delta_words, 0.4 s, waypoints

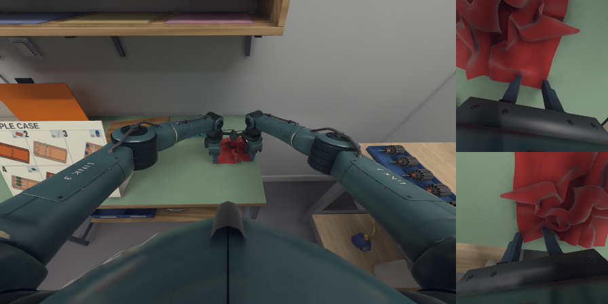R 104 561 484, -1 100 0, -35 0 94, 41. L -57 561 472, -1 100 -1, -1 -1 -100, 41. Base. Head 0 48. Camera 577, 0 74 67, 100 0 0

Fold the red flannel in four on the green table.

R down 4 tipaway 0 L down 5 B500500500 E500500
